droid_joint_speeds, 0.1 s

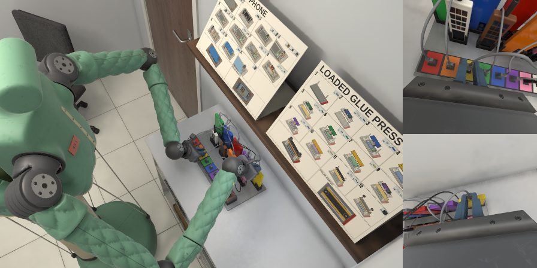R joints 41 26 -58 97 23 -61 35, 860 5 197, 63 28 -72, 41 -91 0, 11. L joints 45 44 -93 117 1 -91 110, 621 186 78, 65 30 -70, 43 -90 0, 15. Torso joints 916. Base. Camera 578 -699 1625, 3 54 -84, 100 -9 -3

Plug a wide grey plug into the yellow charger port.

[-0.01, 0.00, 0.00, -0.02, -0.01, 0.03, 0.00, 1.00, -0.02, 0.01, 0.00, -0.01, 0.00, 0.05, 0.00, 1.00, 0.000, 0.000, 0.000, 0.00]
